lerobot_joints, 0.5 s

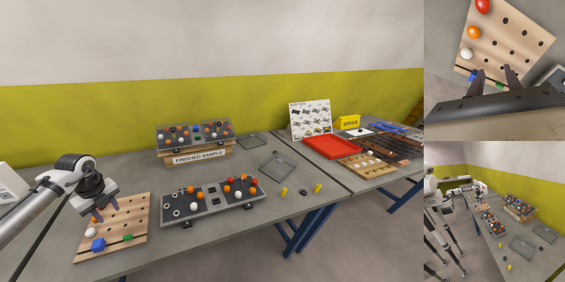R joints -86 94 82 109 -96 -96 -64, 641 243 93, 0 0 -100, 64 -77 0, 42. Torso joints 616. Base. Camera 256 -26 580, 81 -25 -53, -29 -96 0
{"j1.pos": -85.9, "j2.pos": 93.8, "j3.pos": 82.3, "j4.pos": 109.2, "j5.pos": -96.0, "j6.pos": -96.2, "j7.pos": -63.9, "grip.pos": 38, "t1.pos": 616.2, "forward.pos": 0.0, "left.pos": 0.0, "turn_left.pos": 0.0}

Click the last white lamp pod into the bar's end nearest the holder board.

{"j1.pos": -90.6, "j2.pos": 92.9, "j3.pos": 84.3, "j4.pos": 102.6, "j5.pos": -93.7, "j6.pos": -95.1, "j7.pos": -52.5, "grip.pos": 38, "t1.pos": 614.5, "forward.pos": -0.1, "left.pos": -0.1, "turn_left.pos": 0.0}
